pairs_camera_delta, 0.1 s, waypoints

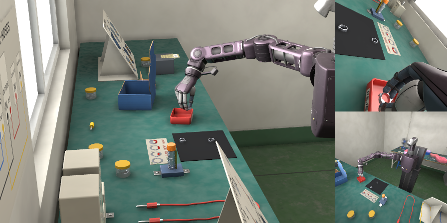R 76 -20 2111, 2 93 37, -64 30 -71, 15, tips 12 23 105, 20 50 106, 6 49 105, -8 34 50, -18 34 45. Base. Camera 819, -2 -93 -37

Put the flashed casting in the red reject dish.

position x=-5 y=+18 z=+6 rotation rx=+0.0 ry=+1.0 rz=+0.3 grip=-14 thumb thumb_x=+1 thumb_y=+10 thumb_z=-2 index index_x=-1 index_y=-5 index_z=-2 middle middle_x=-1 middle_y=-4 middle_z=-2 ring ring_x=+0 ring_y=-1 ring_z=+1 little little_x=+0 little_y=-1 little_z=+1 | base forward=+0 left=+0 turn_left=+0.0
